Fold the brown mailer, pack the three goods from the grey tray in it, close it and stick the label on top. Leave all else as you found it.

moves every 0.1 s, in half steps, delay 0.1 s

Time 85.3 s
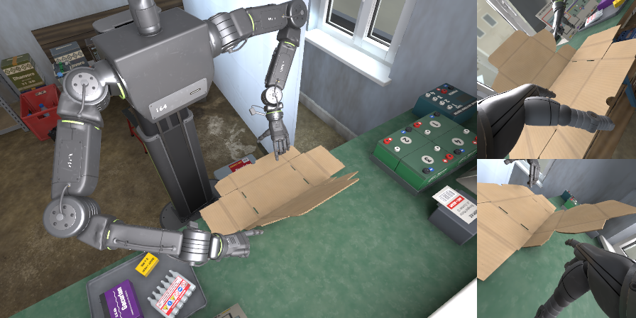C549 R483695333505600502590495543081t514475597i523620581m505534554r492532549l482532546e390636332 L518698434502599490482511598077t567514586i520406602m503442603r488442603l468443594e534606512

Lt487506504i500493496m500514491r502515492l506513497
Lt483503506i500493496m500513490r502514491l505512495
Lt480502506i500493496m501512489r502513490l504512494
Lt479502505i501493496m500511489r502512489l503511493
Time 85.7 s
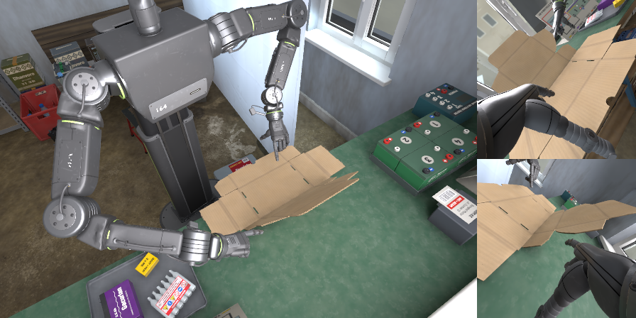C549 R483695333505600502590495543081t514475597i523620581m505534554r492532549l482532546e390636332 L518698434502599490482511598080t550525590i520401600m504461592r491463593l476460591e534606512

Lt476500504i501493495m500509488r501511488l503511492
R495500506t498517507i498487512m500499515r500498514l502496509 L493500504t479500502i501494495m500508487r501509487l502511492
R475498533t498522508i495457524m499522546r499516544l501500531 L459508523502496499500i501494495m500505489r501507489l499510492e485514513
R457494565499498503500t499523506i495459521m499541548r498544550l497523544 L421518543503492501500i501494495m500502491r501503491l498506494e468530526
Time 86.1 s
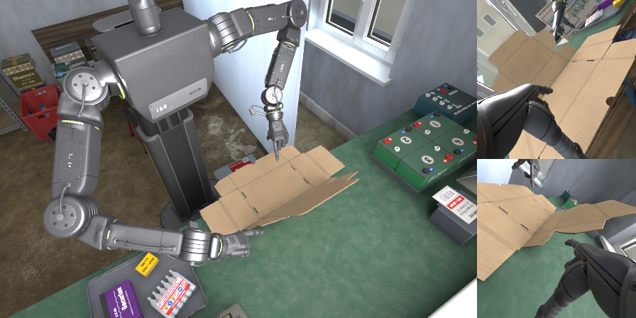C549 R483695333505600502590495543081t514478598i522617584m505532557r492530553l483530548e390636332 L517698434502599490482511598080t521526596i521394596m504474577r493478578l483472582e534606512

R467486596t500516502l493549533 L394526558503490501500t498500500i500494495m500500493r500501493l497503495e451544538
R493482613499498504500i500488502 L387528562503490501500i500494495m500499494r500499494l498502496e445548538
R518482620499498504500t500505500 L389534561503490501500i500494495m500498495r500499495l498501496e435550541
R530484618499498504500t500517499i500486501m500490501r500489500l499499500 L398544557i501494494m500498495r500499495l498501496e433552535
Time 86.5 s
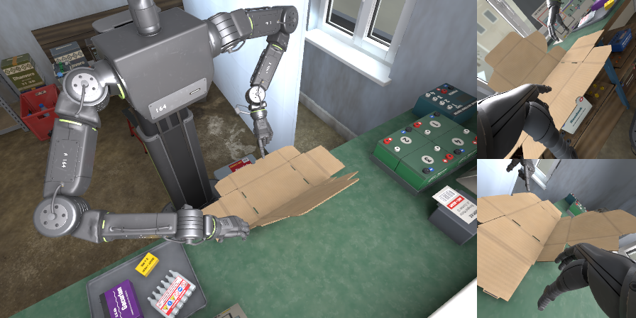C549 R478693348504600501590496544059t513502606i517576605m504572605r490572603l477569593e385636332 L501702443502600491476509597080t515526596i521389592m504476566r493480568l482478573e527613518

R543494612499498504500t500509498i500490500m500492500r500491500l500492500 L424572546498500501500i501494494m500497495r500498495l498500496e429558528
R556504606t500501499i500499500m500499500r500500499l500499500 L454596533493508498500i501494494m500497496r500498495l498500496e431562519
R573520593499498503500t500491499i500508499m500508499r500509499l500506499 L480598508491512499500i501495494m500497496r500498495l499500496
R583532579t500492500m500508500 L495582485494512500500i500496495m500497496r499498496l499499496
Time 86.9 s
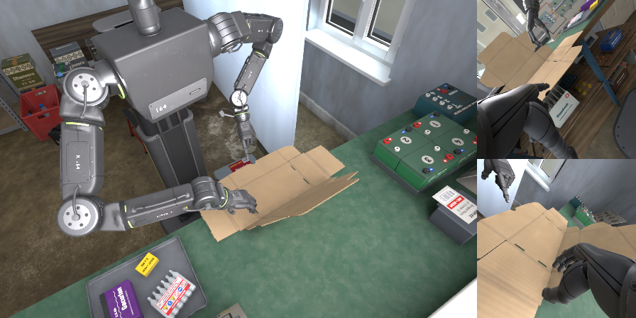C549 R486692368500600500590499545040t513513605i518566606m504566605r490566602l477568592e395642335 L487714451503599490475511596080t515526596i522382585m504472560r493478561l481479567e514624524

R588544569i500504500r500504500 L505550456i500497496m500497496r499497496l499499496
R583554558l500501500 L511524440m500496497r499497496l499499496
R561560542l500501500 L510504451500500500500m500497498r500497496l499499495
R537564524 Lr500497496l499499496
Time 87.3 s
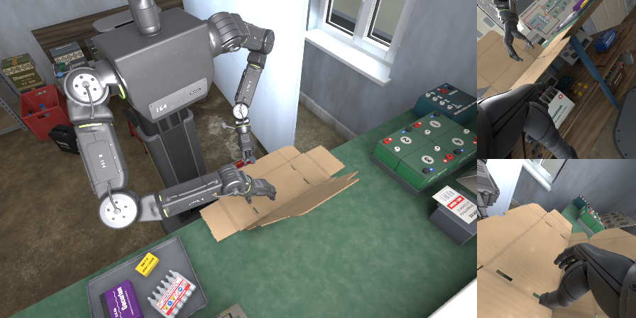C549 R502700382499600500589501545056t513505604i518574605m504574605r490574602l477575592e412649344 L487725445503599487480514597080t515526596i522381583m504468555r492474555l480479561e508634522

R514556510 Lr500497496l500498496
R503542503 L497498499r500497497l500498496
R498526501 Lr500497498l500498496
L499496498l500498496
